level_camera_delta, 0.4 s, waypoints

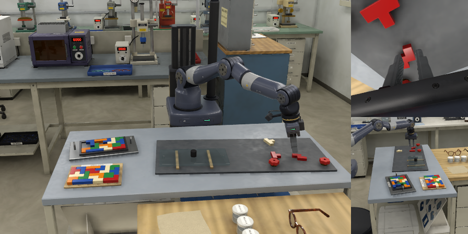R 474 665 1293, 21 98 -4, 18 0 98, 24. Base. Camera 716, 0 38 92, 100 0 0

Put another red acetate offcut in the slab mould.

R497500500 B500500500
